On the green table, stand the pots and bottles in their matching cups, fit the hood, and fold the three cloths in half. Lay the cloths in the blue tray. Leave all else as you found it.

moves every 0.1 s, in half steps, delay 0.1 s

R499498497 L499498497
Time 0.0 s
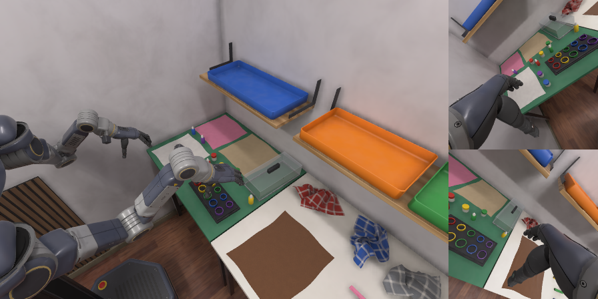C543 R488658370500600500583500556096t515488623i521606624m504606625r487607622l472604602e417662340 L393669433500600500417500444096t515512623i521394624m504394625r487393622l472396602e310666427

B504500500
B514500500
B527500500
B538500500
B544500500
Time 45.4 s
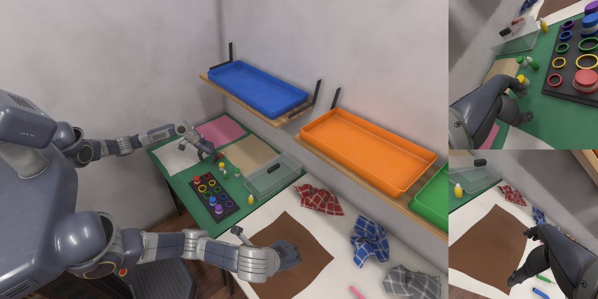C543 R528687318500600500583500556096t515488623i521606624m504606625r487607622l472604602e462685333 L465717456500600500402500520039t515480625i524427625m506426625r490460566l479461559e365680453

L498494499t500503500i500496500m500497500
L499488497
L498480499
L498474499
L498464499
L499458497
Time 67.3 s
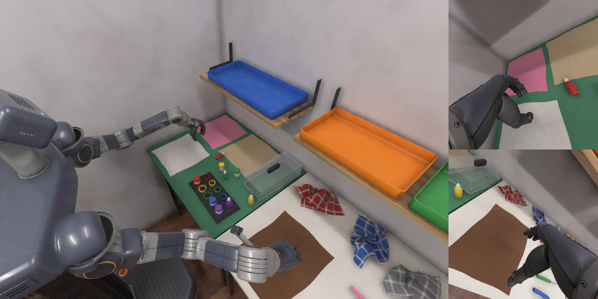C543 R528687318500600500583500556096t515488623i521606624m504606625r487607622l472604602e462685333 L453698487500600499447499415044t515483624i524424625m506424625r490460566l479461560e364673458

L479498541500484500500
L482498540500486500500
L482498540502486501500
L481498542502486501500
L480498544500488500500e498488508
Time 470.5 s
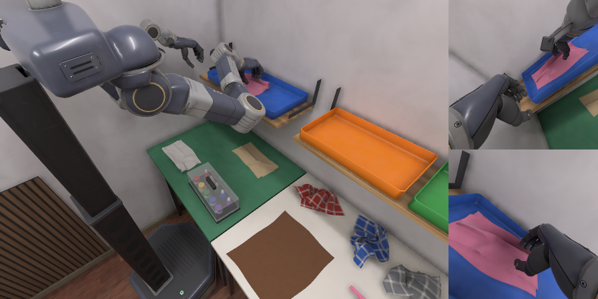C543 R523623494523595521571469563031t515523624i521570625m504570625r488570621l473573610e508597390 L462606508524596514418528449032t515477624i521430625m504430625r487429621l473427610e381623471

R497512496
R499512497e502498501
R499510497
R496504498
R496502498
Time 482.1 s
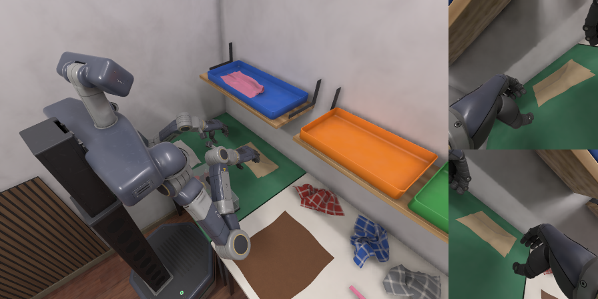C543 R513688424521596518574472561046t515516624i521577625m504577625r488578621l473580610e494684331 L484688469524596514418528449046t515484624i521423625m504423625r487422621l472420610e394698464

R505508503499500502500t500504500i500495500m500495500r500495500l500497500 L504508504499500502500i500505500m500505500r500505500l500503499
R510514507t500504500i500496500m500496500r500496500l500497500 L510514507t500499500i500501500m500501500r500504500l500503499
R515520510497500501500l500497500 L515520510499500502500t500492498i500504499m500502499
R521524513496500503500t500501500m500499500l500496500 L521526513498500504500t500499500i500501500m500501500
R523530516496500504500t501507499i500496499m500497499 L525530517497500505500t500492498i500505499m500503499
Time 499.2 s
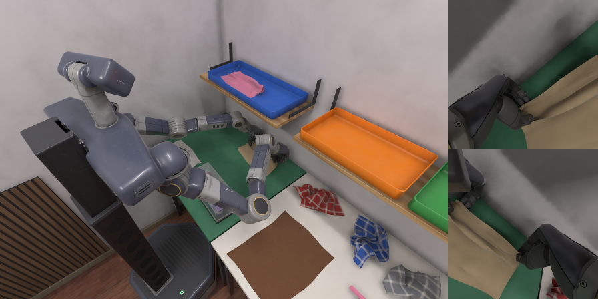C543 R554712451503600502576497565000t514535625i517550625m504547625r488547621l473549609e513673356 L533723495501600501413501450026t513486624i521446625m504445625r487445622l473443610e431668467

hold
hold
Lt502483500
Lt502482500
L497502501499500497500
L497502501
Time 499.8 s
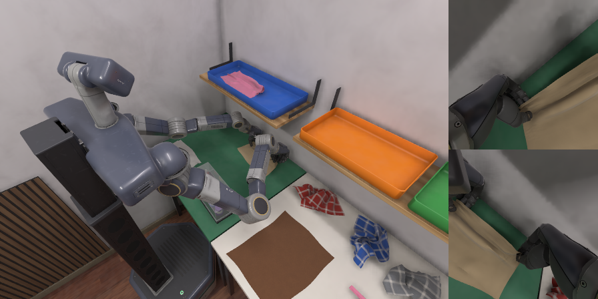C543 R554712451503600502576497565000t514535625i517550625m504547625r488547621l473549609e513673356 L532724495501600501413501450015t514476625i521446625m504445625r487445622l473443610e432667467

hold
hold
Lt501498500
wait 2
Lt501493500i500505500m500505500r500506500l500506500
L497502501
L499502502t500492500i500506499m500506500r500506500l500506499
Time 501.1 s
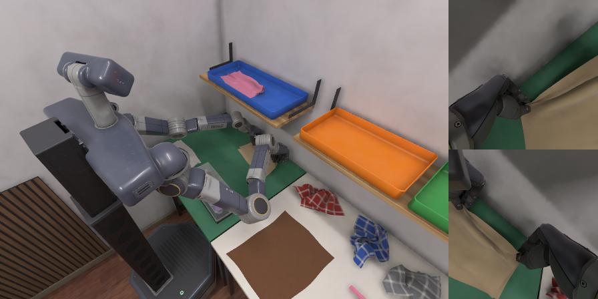C543 R554712451503600502576497565000t514535625i517550625m504547625r488547621l473549609e513673356 L533723495502600500413502450000t514466626i521452625m504451626r487452622l472451609e432667467

L497502501m501508496
L499502502
Li495508496
hold
Li496509496
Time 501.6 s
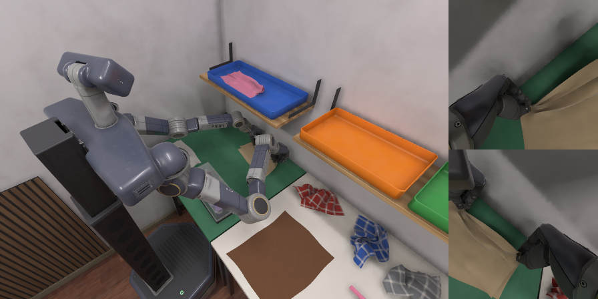C543 R554712451503600502576497565000t514535625i517550625m504547625r488547621l473549609e513673356 L533724495502600500413502450000t514465625i524455624m504452626r487452622l472451609e432666467

Li498512494
hold
hold
Li497512495
hold
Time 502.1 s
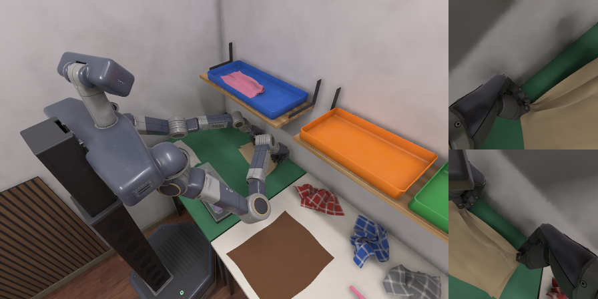C543 R554712451503600502576497565000t514535625i517550625m504547625r488547621l473549609e513673356 L533724495502600500413502450000t514464625i523452625m504451626r487452622l472451609e432666467

L496500498
R498498499502498501500 L495498497
R498496499 L493494496502502501500
R498494499501498498500 L492490498
L492484498
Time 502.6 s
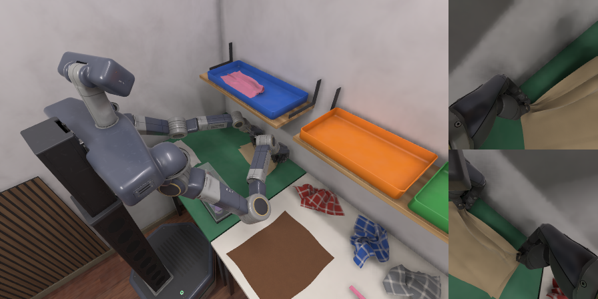C543 R554712451502600503575497566000t514535625i517550625m504547625r488547621l473549609e513673356 L533723495501600501413502451000t514464625i523453625m504452626r487452622l472451609e432667467

R496496498500498500500 L490482497500502500500
R496496498 L489484495
R498494499500498500500 L489484495
R497494501 L490484497
R498494499500498500500 L490482497
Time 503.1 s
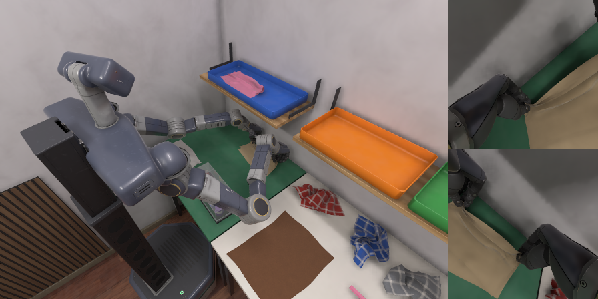C543 R554711450502600503574496567000t514535625i517550625m504547625r488547621l473549609e513673355 L531719494501600501413502451000t514464625i523453625m504452626r487452622l472451609e429669469

R496494498 L491484496501502498500
R496492498500498500500 L488484496
R496492498 L488484496
R496492498 L490484497
R496494498 L490484497
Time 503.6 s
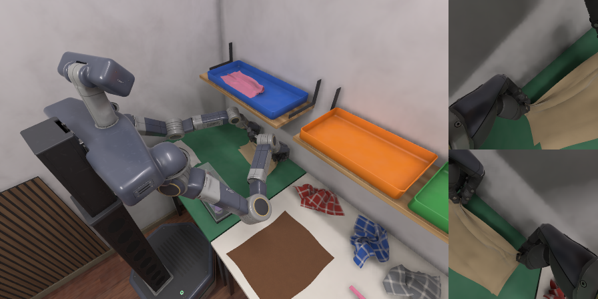C543 R553710450502600503573497569000t514535625i517550625m504547625r488547621l473549609e514672355 L529715493502600502412502452000t514464625i523453625m504452626r487452622l472451609e427671470

R496494498500498500500 L490484497501500498500
R496494498 L490486497
R496494500 L491488500
L493490501
R498496499
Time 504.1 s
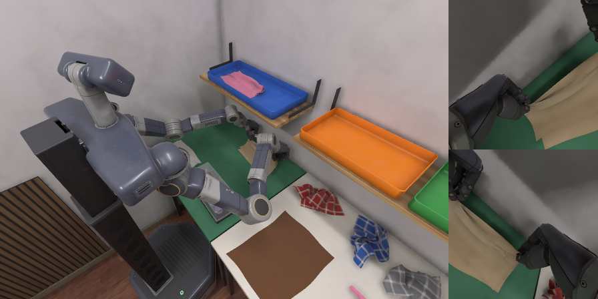C543 R553709450502600503572497569000t514535625i517550625m504547625r488547621l473549609e514672355 L527712493503600502412503452000t514464625i523453625m504452626r487452622l472451609e425673471

L496496498
hold
hold
hold
R494496499501500498500 L496496500501500498500
R493494496502500496500 L492494498
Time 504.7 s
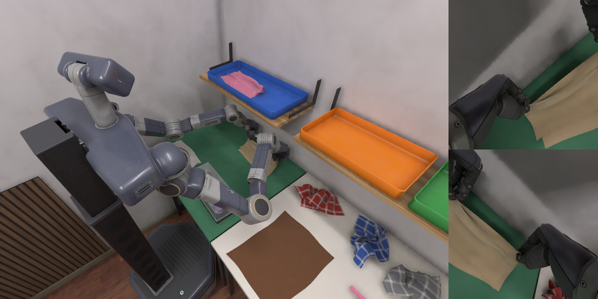C543 R553709450502600503572497569000t514535625i517550625m504547625r488547621l473549609e514672355 L527711493503600502412503452000t514464625i523453625m504452626r487452622l472451609e425673471

R491492496502500496500e500496491 L491492496502500496500
R489488495504500496500 L489488495503500495500
R488484492505500494500 L485486495504500493500
R487484491505500494500 L483482494504500491500
R485480490505500494500 L482480491504500491500
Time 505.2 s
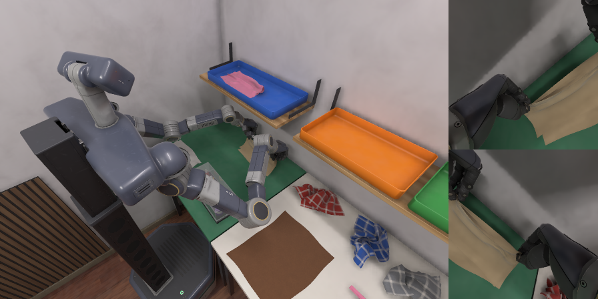C543 R551706449507600506572491569000t514535625i517550625m504547625r488547621l473549609e513672351 L525708492508600505413509452000t514464625i523453625m504452626r487452622l472451609e422676472

R483478489508500493500 L480478490504500491500
R482478487509500491500 L479478489504500491500
R482478487507500490500 L479478489505500489500
R483478489506500492500 L480476490505500489500
R481478488508500493500 L479478489506500492500e479512505
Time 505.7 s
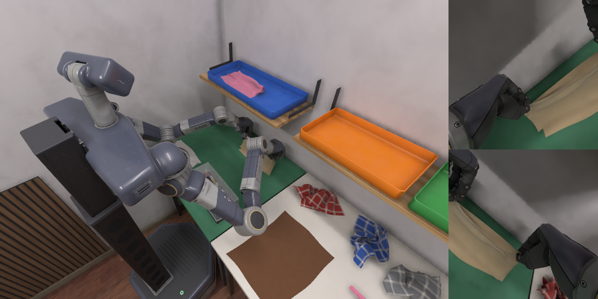C543 R547700446514598514571480568000t514535625i517550625m504547625r488547621l473549609e509676346 L521702489517598509414520453000t514464625i523453625m504452626r487452622l472451609e415682472

R479478487508500493500 L479478489506500492500
R479478487505500494500 L479478489504500491500
R479476487505500494500 L477478488504500493500
R479476487505500494500 L477478488504500493500
R479478487505500494500e494502486 L475478487504500493500
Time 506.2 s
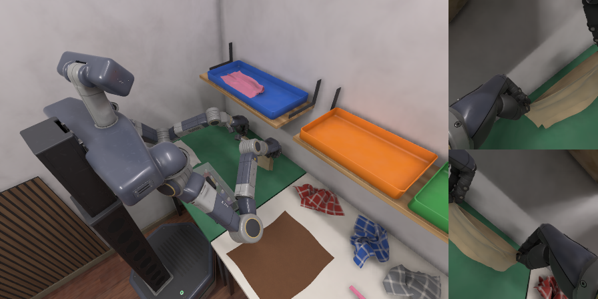C543 R542694443521596520569471566000t514535625i517550625m504547625r488547621l473549609e505679341 L516696486525596514416529454000t514464625i523453625m504452626r487452622l472451609e409687472

R479478489505500494500 L475478487503500495500
R477478488504500496500 L475480487503500495500
R475480487504500496500 L475480487503500495500
R475480487 L471482487503500495500
R475482487502498496500 L471482487503500495500
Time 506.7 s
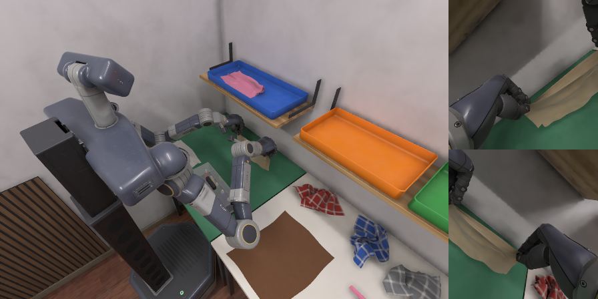C543 R537689440525594524568465565000t514535625i517550625m504547625r488547621l473549609e502681337 L509691482530594517418535455000t514464625i523453625m504452626r487452622l472451609e405691470

R473486487502498496500 L469484487
R471488486 L469486487501500498500
R471488487501500498500 L467490486
R471490487 L467492486
R469492487e495502493 L467492486
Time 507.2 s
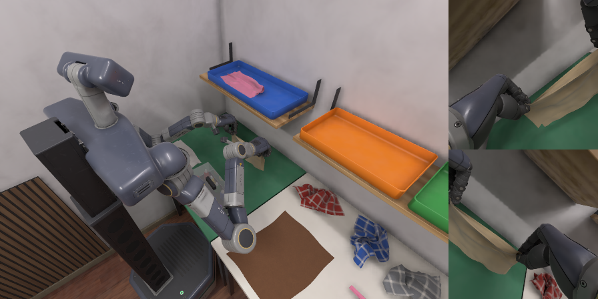C543 R530685436527593526566462565000t514535625i517550625m504547625r488547621l473549609e499683335 L501687478533593518419537455000t514464625i523453625m504452626r487452622l472451609e400694468

R469492487e495500493 L467492486
R471492487e494502495 L467494486
R471492487e495504497 L468492488
R472492488e495504497 L468494488
R474494489e495502497 L471494487
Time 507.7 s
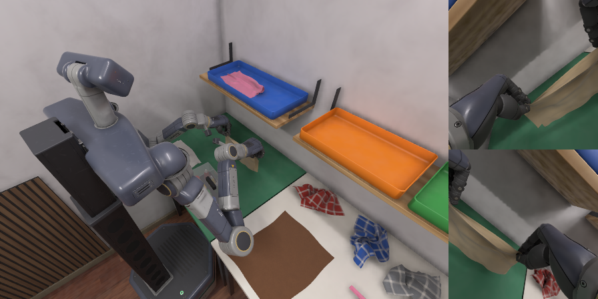C543 R522683433527593526566462565000t514535625i517550625m504547625r488547621l473549609e497684333 L493685475533593518419537455000t514464625i523453625m504452626r487452622l472451609e395697465

R476494490 L474494489
R479494489 L478494491
R481494493 L479496492
R485496495 L481496493
R487496495500500500500 L485496495
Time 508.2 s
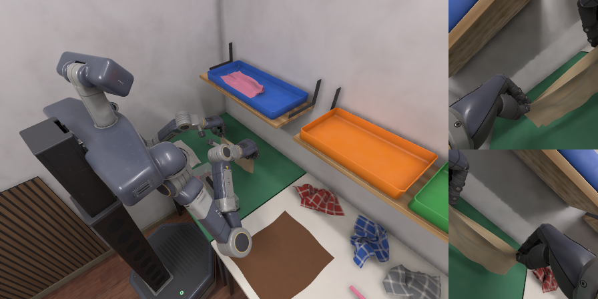C543 R516682430527593526567462565000t514535625i517550625m504547625r488547621l473549609e495684333 L487684472533593518419537455000t514464625i523453625m504452626r487452622l472451609e392699463

R489496495 L487496495
R491498496 L488496496
R493498496
R495498497
L496500498
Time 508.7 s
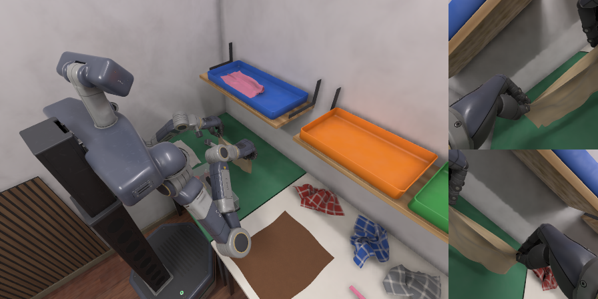C543 R514682430527593526567462564000t514535625i517550625m504547625r488547621l473549609e495685333 L485684471533593518419537455000t514464625i523453625m504452626r487452622l472451609e391700462

hold
hold
L497498501
hold
hold
